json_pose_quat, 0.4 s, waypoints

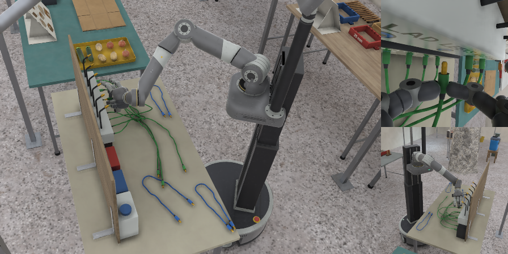R 785 53 1009, 68 -45 -58, 33 -52 79, 6, tips 0 -18 157, 30 93 177, 0 12 161, -30 93 177. Base. Camera 231 1498 2454, 5 -68 -73, -98 -17 9
{"arm": {"position": [0.785, 0.053, 1.009], "rotation": [0.372, 0.830, 0.318, 0.267], "gripper": 0.006, "thumb": [0.000, -0.018, 0.157], "index": [0.030, 0.093, 0.177], "middle": [0.000, 0.012, 0.161], "ring": [-0.030, 0.093, 0.177]}, "base": [0.000, 0.000, 0.000]}

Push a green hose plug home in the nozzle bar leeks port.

{"arm": {"position": [0.796, 0.058, 1.009], "rotation": [0.377, 0.835, 0.314, 0.248], "gripper": 0.000, "thumb": [0.000, -0.008, 0.151], "middle": [0.000, -0.003, 0.152], "ring": [-0.030, 0.094, 0.176]}}
